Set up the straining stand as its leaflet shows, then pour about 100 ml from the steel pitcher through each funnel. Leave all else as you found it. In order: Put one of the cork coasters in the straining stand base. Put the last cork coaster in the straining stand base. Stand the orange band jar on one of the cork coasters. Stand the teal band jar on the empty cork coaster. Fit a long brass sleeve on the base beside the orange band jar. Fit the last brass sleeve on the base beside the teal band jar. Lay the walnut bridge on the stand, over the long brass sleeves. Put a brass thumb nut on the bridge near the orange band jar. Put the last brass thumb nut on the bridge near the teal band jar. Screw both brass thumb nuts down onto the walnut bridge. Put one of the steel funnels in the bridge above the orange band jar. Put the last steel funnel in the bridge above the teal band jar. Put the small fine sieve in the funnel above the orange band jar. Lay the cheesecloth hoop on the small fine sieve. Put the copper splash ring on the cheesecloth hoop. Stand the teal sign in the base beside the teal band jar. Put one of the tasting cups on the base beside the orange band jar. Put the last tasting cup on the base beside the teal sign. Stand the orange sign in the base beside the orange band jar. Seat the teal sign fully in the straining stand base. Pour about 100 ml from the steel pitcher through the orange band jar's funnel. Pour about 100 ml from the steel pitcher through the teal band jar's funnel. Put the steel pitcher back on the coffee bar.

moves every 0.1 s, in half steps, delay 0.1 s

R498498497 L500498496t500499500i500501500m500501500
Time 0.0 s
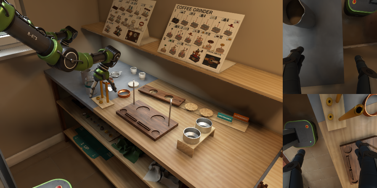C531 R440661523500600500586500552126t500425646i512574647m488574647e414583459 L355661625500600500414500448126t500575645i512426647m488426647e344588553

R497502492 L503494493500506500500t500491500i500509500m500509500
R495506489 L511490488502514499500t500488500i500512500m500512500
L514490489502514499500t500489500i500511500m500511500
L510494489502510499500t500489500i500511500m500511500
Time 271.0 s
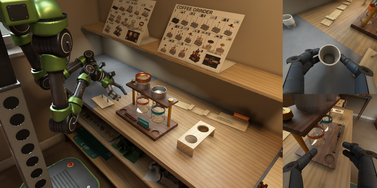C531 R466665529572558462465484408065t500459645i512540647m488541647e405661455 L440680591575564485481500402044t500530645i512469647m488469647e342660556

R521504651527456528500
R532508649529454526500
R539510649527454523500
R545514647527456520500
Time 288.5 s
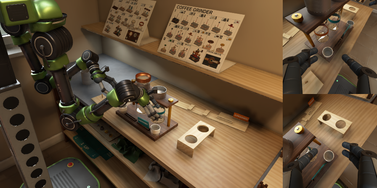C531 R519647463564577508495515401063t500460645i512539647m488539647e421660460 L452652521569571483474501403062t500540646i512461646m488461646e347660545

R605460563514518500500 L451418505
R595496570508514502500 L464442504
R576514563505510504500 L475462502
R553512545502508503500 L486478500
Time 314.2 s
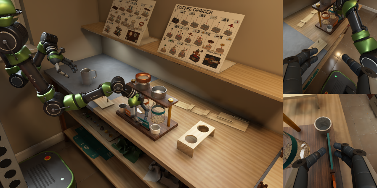C531 R498682484534580451424494435020t500481645i512518646m488518647e383657485 L393636537568571482473501404062t500540646i512461646m488461646e300659562

Ri500495500m500494500
Rt500504500
Rt500504500i500495500m500494499
Rt500504500i500495500m500494500
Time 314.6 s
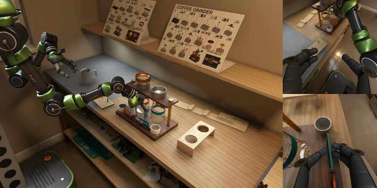C531 R498682484534580451424494435011t500485645i512513646m488513647e383657485 L393636537568571482473501404062t500540646i512461646m488461646e300659562

Rt500504500i500495500m500495500
Rt500504500i500495500m500495500
Rt500502500i500495500m500499500
Rt500502499i500498499m500497499
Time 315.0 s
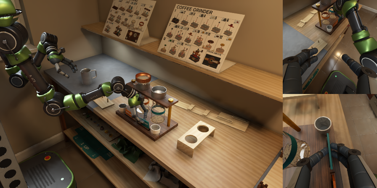C531 R498682484534580451424494435003t500489646i512508647m488508647e383657485 L393636537568571482473501404062t500540646i512461646m488461646e300659562

Rt500508496i500495497m500493497
Rt500513493i500491495m500489494
Rt500514493i500490495m500488494
hold
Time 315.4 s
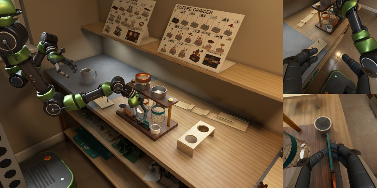C531 R498682484534580451424493435000t500490644i512507646m488507646e383657485 L393636537568571482473501404062t500540646i512461646m488461646e300659562

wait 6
R497498502
R495496503
R495498503501500502500
R495498503505500504500
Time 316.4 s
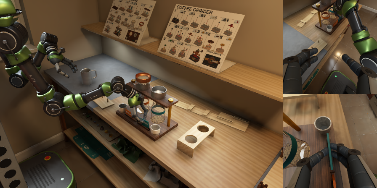C531 R498682484534580451424493435000t500491644i512507646m488507646e383657485 L393636537568571482473501404062t500540646i512461646m488461646e300659562

R497500499509500506500
R501502497511500510500
R501504497512500511500
R501504497511500510500
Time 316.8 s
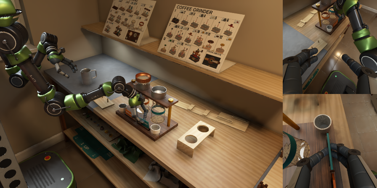C531 R498682484530585456424493435000t500491644i512507646m488507646e385656484 L393636537568571482473501404062t500540646i512461646m488461646e300659562

hold
R499498498504500502500
hold
hold
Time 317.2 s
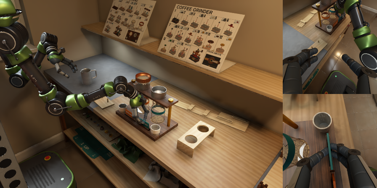C531 R498683484528587459424493435000t500491644i512507646m488507646e387656484 L393636537568571482473501404062t500540646i512461646m488461646e300659562

hold
R497498499t500506498i500495498m500494498 L493506504501498497500
Rt500499500i500499500m500499500 L487516513501496494500
Rt500499500i500501500m500501500 L480534525502494489500
Rt500498500i500503500m500503500 L472550537501490483500
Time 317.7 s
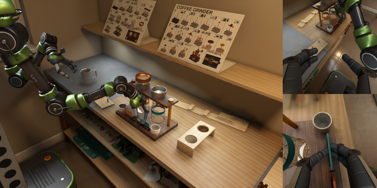C531 R498683484528587459424493435002t500489645i512508646m488508647e387656484 L392638538570570483474502403062t500540646i512461646m488461646e295660562

Rt500497500i500504500m500504500 L463570553501488476500
R498494501t500492500i500509500m500510500 L454588565501484468500
R498486501t500483500i500517500m500517500 L444598572502480463500
R496474500t500477501i500523501m500523500 L436600575506476461500
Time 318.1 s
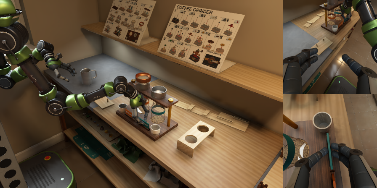C531 R498683484528587459424493435015t500483645i512514646m488515647e387656484 L386650547580558489482505402062t500540646i512461646m488461646e267661559

R486458500503496498500t500473501i500527501m500526500 L432598572510472460500
R468446502508492495500t500473500i500528500m500528500 L430592569514468462500
R436436508518480488500t500475499i500526499m500526499 L436582560513470468500
R408432519527470483500t500485499 L446568549513476475500
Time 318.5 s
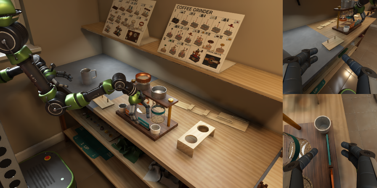C531 R496677484530587461426496433069t500455646i512542648m488541647e386656484 L377665559591541503498512401062t500540646i512461646m488461646e245654551

R387428535532462484500m500509499 L463548536508484483500
R383426552530460488500 L475532524504490488500
R385428569527458494500t500499500 L487516513
R394430583523458502500
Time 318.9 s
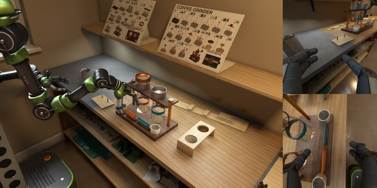C531 R480665489543589484441514421101t500441645i512558647m488558646e370660481 L369675566594529515511516402062t500540646i512461646m488461646e235648543

R402434595519460507500 L501502502502500499500
R408438605515460512500 L500500500
R414444613511460517500
R420448619507462522500
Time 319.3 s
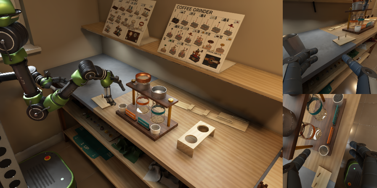C531 R460652508542591507463524410102t500440645i512559646m488559646e365661481 L369676567595528516512517402062t500540646i512461646m488461646e235648542

R426454624504462524500
R430460631502464525500
R433470636499464527500
R435476639497464528500
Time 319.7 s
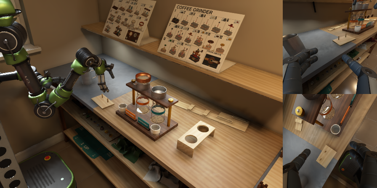C531 R447645529527595516481521404102t500440645i512559646m488559646e375659487 L369676567595528516512517402062t500540646i512461646m488461646e235648542

R437486641493464530500
R437494641492464529500
R437504641490464528500
R434512641488466529500
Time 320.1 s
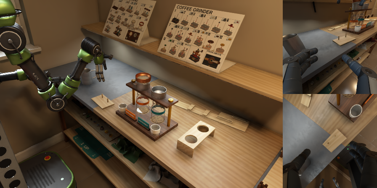C531 R435643553507599515499515401102t500440645i512559646m488559646e384655499 L369676567595528516512517402062t500540646i512461646m488461646e235648542

R433522639487466528500
R430530636485468524500
R427540630484468520500
R425546627485468517500
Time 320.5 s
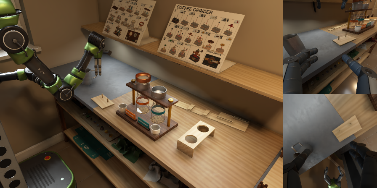C531 R423647577490599505517507402102t500440645i512559646m488559646e386649513 L369676567595528516512517402062t500540646i512461646m488461646e235648542

R422552622485468514500
R417556618487468513500
R414556613489470509500
R412550607491470508500
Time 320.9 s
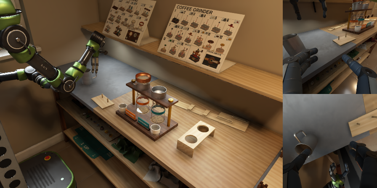C531 R409656598481598492535499406102t500440645i512559646m488559646e384644526 L369676567595528516512517402062t500540646i512461646m488461646e234648542

R420538594497474507500
R431526581502476506500
R449512557503484505500
R467504538505488504500
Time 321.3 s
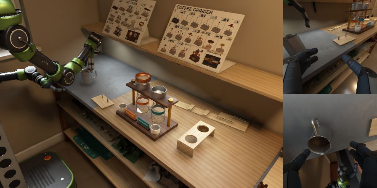C531 R397662613479597486549498413102t500440645i512559646m488559646e381640533 L369676567595528516512517402062t500540646i512461646m488461646e234648542

R483500518
hold
hold
hold
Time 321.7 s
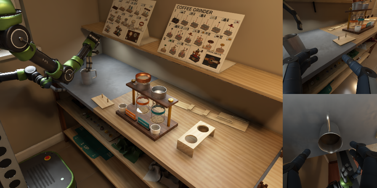C531 R393663618478597487553501415102t500440645i512559646m488559646e380638536 L369676567595528516512517402062t500540646i512461646m488461646e234648542

hold
hold
L502500496
R502500496
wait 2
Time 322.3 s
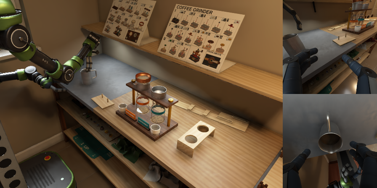C531 R393663618478597487553501415102t500440645i512559646m488559646e380638536 L369676567595528516512517402062t500540646i512461646m488461646e235648543

hold
R498508497500498500500
R498522497498496501500
R498544497
R500564496
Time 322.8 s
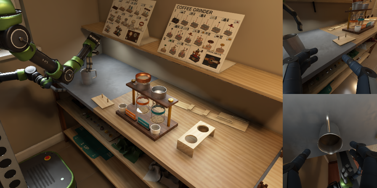C531 R393666618478596486554500416102t500440645i512559646m488559646e380638536 L369676567595528516512517402062t500540646i512461646m488461646e235648543

R500576496
R501578497
R499564498
R499546498501500497500
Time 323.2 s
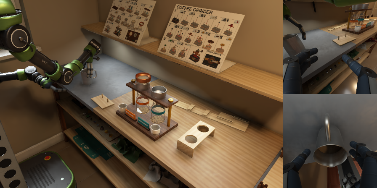C531 R393677617478596485555500416102t500440645i512559646m488559646e379640534 L369676567595528516512517402062t500540646i512461646m488461646e235648543

R499524498
hold
hold
hold
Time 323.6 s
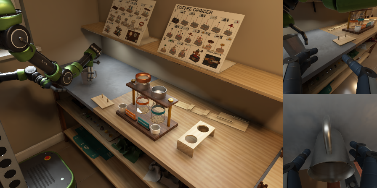C531 R393683618479597486555500416102t500440645i512559646m488559646e379641533 L369676567595528516512517402062t500540646i512461646m488461646e235648543

Rt500505500i500495500m500495500
Rt500513500i500488500m500487500
Ri500488500m500487500
Rt500512500i500488500m500487500
Rt500512500i500488500m500488500
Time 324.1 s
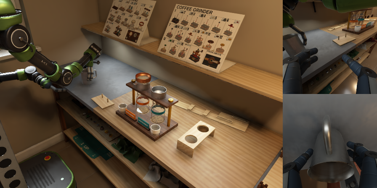C531 R393683618479597486555500416079t500451645i512548646m488547646e379641533 L369676567595528516512517402062t500540646i512461646m488461646e235648543

Rt500503500i500498500m500498500
Rt500514499i500490500m500490500
Rt500527495i500480498m500480498
R501496497t500534492i500474496m500474496
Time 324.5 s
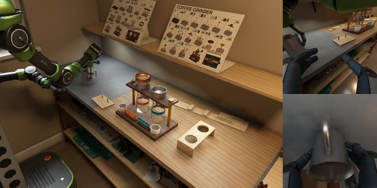C531 R393683618479597486555500416073t500455645i512545647m488544647e379641533 L369676567595528516512517402062t500540646i512461646m488461646e235648543

R501490497
R501480497t500535491i500471495m500471495
R501460497
R499438498
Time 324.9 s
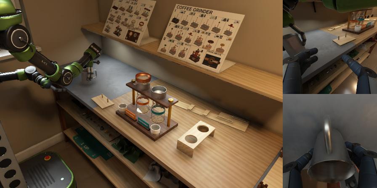C531 R393682617479597485555499416070t500457645i512545647m488543647e379641533 L369676567595528516512517402062t500540646i512461646m488461646e235648543

R499412498
R504400495500502500500
R523410473499510498500
R545434445498520497500
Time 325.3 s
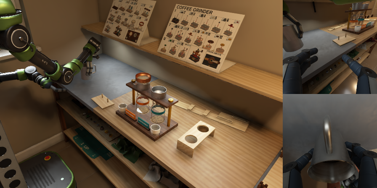C531 R393668617479597486554500416070t500457645i512544647m488543647e380639535 L369676567595528516512517402062t500540646i512461646m488461646e235648543

R563452421498526494500
R573456410503526493500
R575454406506526494500
R571452404507526493500
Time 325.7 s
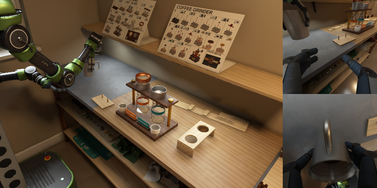C531 R404659605480597489541499409070t500457645i512545647m488543647e384644527 L369676567595528516512517402062t500540646i512461646m488461646e235648543

R567452402509526492500
R565450401512526490500
R565452401511524488500
R566454403511524488500
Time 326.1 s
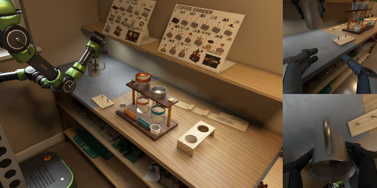C531 R417651588484599499526503404070t500457645i512545647m488543647e386648517 L369676567595528516512517402062t500540646i512461646m488461646e235648543

R569454408510530486500
R571450411509538485500
R575444418507540486500
R580442425508538487500
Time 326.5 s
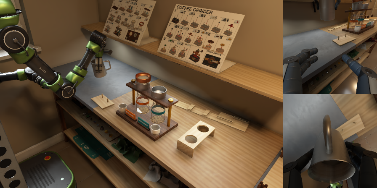C531 R429644573493599508508508401070t500457645i512545647m488543647e389650509 L369676567595528516512517402062t500540646i512461646m488461646e235648543

R587440432508532490500
R589440435507528493500
R593440437506522494500
R595442441506520494500
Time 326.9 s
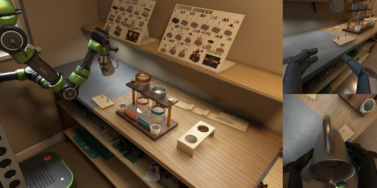C531 R443635562499599513491513401070t500457645i512545647m488543647e395648507 L369676567595528516512517402062t500540646i512461646m488461646e235648543

R596444443505518492500
R597446444503516493500
R597446444503514493500
R598446446504512495500
